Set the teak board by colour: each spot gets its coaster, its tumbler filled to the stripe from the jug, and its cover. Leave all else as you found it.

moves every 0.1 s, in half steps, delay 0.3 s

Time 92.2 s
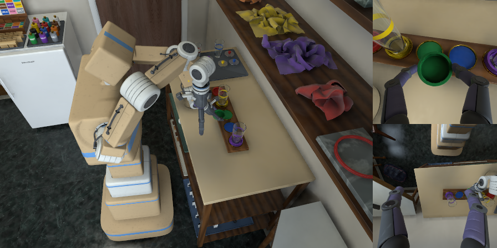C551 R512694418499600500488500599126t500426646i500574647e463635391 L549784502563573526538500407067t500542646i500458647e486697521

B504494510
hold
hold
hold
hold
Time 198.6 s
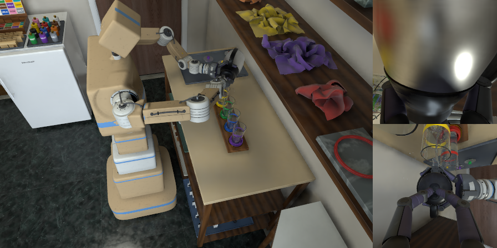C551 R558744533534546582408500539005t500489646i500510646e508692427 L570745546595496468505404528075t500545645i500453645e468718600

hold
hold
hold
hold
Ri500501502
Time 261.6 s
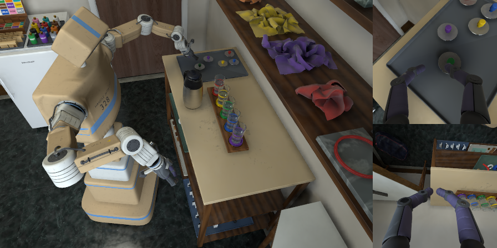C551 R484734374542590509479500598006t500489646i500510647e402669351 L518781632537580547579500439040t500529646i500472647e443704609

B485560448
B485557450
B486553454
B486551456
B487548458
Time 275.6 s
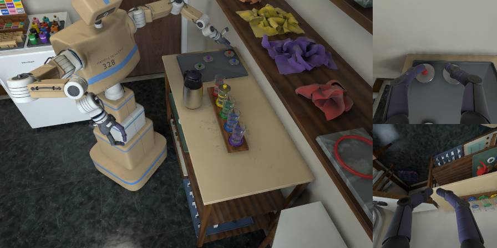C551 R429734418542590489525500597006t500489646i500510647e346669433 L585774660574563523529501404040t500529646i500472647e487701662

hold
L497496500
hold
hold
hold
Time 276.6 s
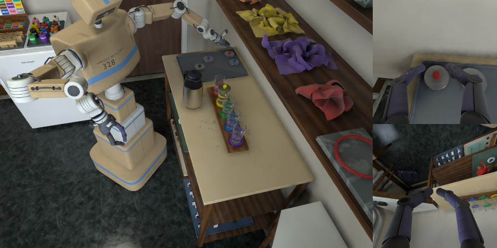C551 R429734418542590489525500597006t500489646i500510647e346669433 L587782670575561526533501406040t500529646i500472647e489706658

hold
L496510499
L495526496
L495540496498498499500
L497542497
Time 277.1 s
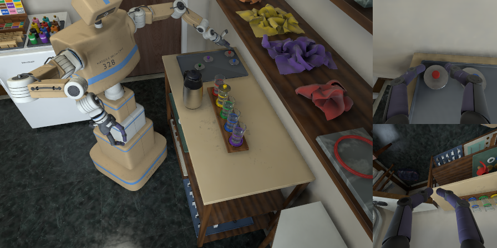C551 R429734418542590489525500597006t500489646i500510647e346669433 L587782669575561527533501406040t500529646i500472647e489706658

L496540499
L496530499
L496514499500500500500
hold
hold
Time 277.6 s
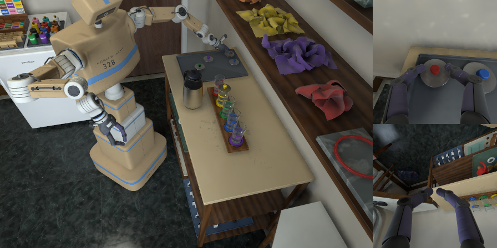C551 R429734418542590489525500597006t500489646i500510647e346669433 L587792669575560527534500406040t500529646i500472647e491712653

hold
Lt500495500i500505500
hold
Lt500495500i500505500
Lt500495500i500505500
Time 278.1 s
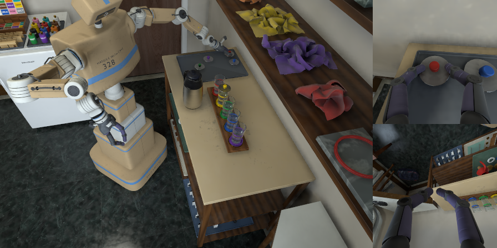C551 R429734418542590489525500597006t500489646i500510647e346669433 L587794669575561527534500406040t500529646i500472647e491714652

Lt500495500i500505500
Lt500495500i500505500
Lt500495500i500505500
Lt500495500i500505500
Lt500499500i500501500
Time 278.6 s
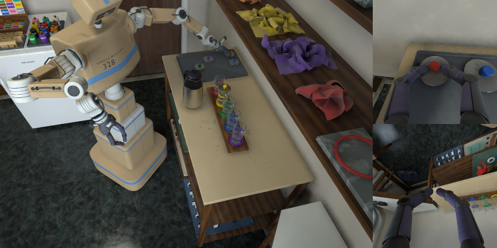C551 R429734418542590489525500597006t500489646i500510647e346669433 L587794669575561527534500406025t500521646i500479647e491714652

Lt500495498i500508497
Lt500490496i500516494
Lt500487494i500520491
L498482499i500519492
L497456497500502500500t500487495i500520492
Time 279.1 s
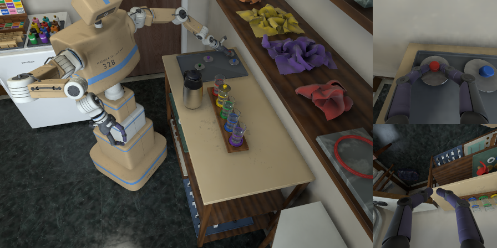C551 R429734418542590489525500597006t500489646i500510647e346669433 L587794669575560527534500406018t500517646i500482647e491714652

L494430489500506500500
L485412474500510500500
L480406456500514500500
L473410437500514500500
L469424423500514500500
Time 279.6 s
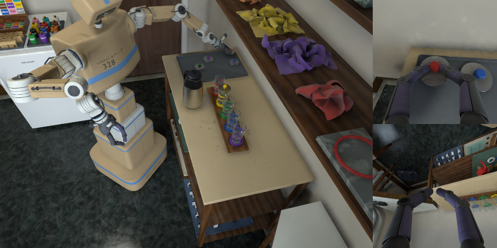C551 R429734418542590489525500597006t500489646i500510647e346669433 L587787668575561525532500405016t500516646i500484646e490708657

L465434412500514500500
L463444411500514500500
L462452406500514500500
L460458402500514500500
L458464398500514500500
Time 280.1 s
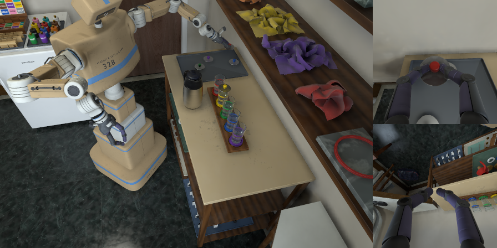C551 R429734418542590489525500597006t500489646i500510647e346669433 L580767651578561516520500402016t500516646i500484646e481700668

L458468398499514502500
L458472398499514502500
L460476400500514500500
L458478398500514500500
L458480398500512500500
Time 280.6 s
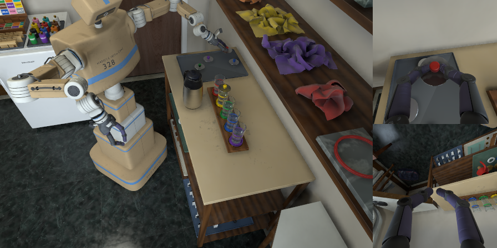C551 R429734418542590489525500597006t500489646i500510647e346669433 L570757626579560507508500400016t500516646i500484646e483698666

L457482397500512500500e543478426
L457486400499514502500e540474426
L458486401500514500500e538480419
L458490401500512500500e536486409
L458492401500512500500e531480403
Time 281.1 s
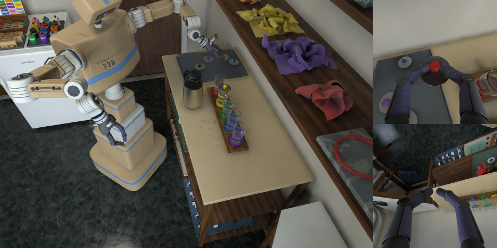C551 R429734418542590489525500597006t500489646i500510647e346669433 L560753599580560497496500400016t500516646i500484646e493694653

L464494416499512502500e520468415
L473494437502508501500e509468431
L480496462500506500500e505476451
hold
L497496497
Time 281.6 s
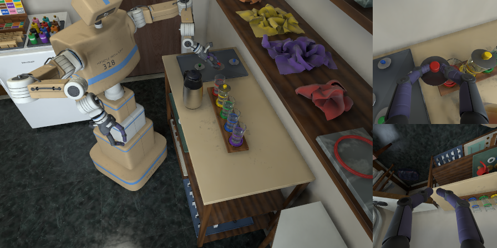C551 R429734417542590489525500597006t500489646i500510647e346669433 L551751574579560487484500401016t500516646i500484646e500688632

L500498503499500502500
hold
L497498503
hold
hold
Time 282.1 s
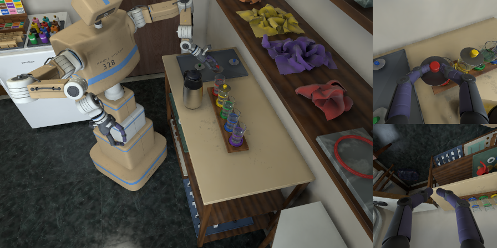C551 R429734418542590489525500597006t500489646i500510647e346669433 L549750568578560485482500402016t500516646i500484646e501685626

hold
hold
hold
L499498504
hold
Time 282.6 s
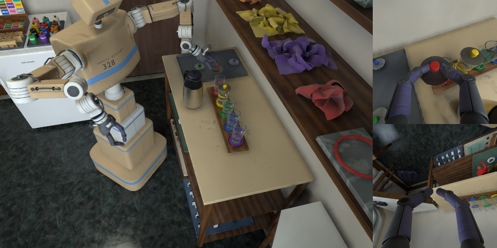C551 R429734417542590489525500597006t500489646i500510647e346669433 L549750568578561485482500402016t500516646i500484646e501685626

hold
hold
L506494484
L516492466
L520496459
